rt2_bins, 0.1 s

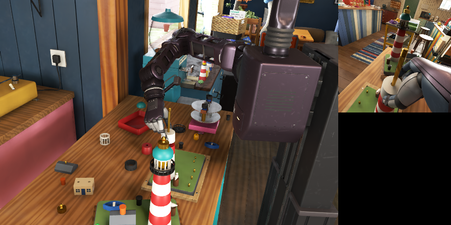R 309 -55 179, -45 13 -89, 26 97 1, 24, tips 12 14 105, 12 63 105, 6 38 53, -9 36 47, -18 35 43. Base. Camera 313 762 652, 0 -90 -44, -100 -2 5

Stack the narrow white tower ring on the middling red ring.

0 128 128 125 128 128 128 228 128 125 129 128 131 128 128 128 128 128 128 128 128 128 128 128 128 128
